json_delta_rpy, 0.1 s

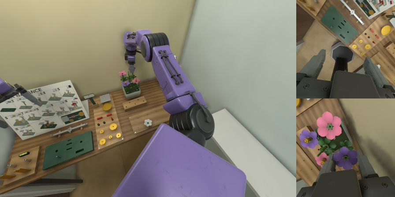R 588 -550 222, 6 6 -100, 65 -76 -1, 52. L 565 38 405, 0 0 -100, 0 -100 0, 94. Base. Head -55 52. Camera 93 -62 729, 35 -50 -79, -82 -57 0

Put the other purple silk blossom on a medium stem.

{"right": {"position": {"x": -1.3, "y": 0.0, "z": -6.4}, "grip": 0.50}}
